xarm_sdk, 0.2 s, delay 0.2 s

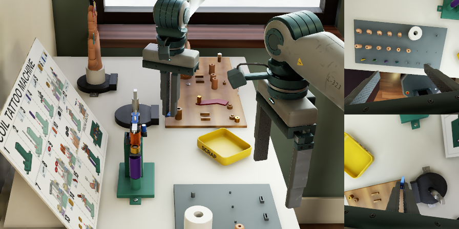R 590 -289 48, 0 0 -100, 82 -57 1, 10. L 527 195 178, 0 0 -100, 0 -100 0, 128. Base. Camera 914 925 767, -23 -83 -50, -97 25 1
right.set_servo_cartesian([590.5, -288.7, 48.0, 179.7, 0.0, 55.6])
right.set_gripper_position(64)
left.set_servo_cartesian([527.4, 195.0, 177.9, -179.9, 0.1, 0.1])
left.set_gripper_position(850)
base.move(0.0, 0.0, 0.0)

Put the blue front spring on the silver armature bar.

right.set_servo_cartesian([619.3, -230.1, 99.4, 179.9, 0.1, 63.3])
right.set_gripper_position(51)
left.set_servo_cartesian([527.4, 195.2, 177.8, -180.0, 0.1, 0.1])
